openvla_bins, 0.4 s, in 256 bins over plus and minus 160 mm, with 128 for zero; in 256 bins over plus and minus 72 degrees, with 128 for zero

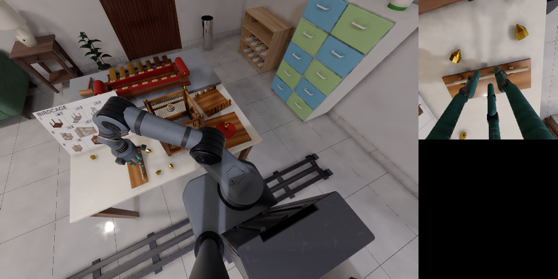R -419 136 875, 1 50 87, 82 50 -29, 40. Base. Camera 874, 0 -50 -87

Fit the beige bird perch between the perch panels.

128 134 138 128 128 128 81 128 128 128
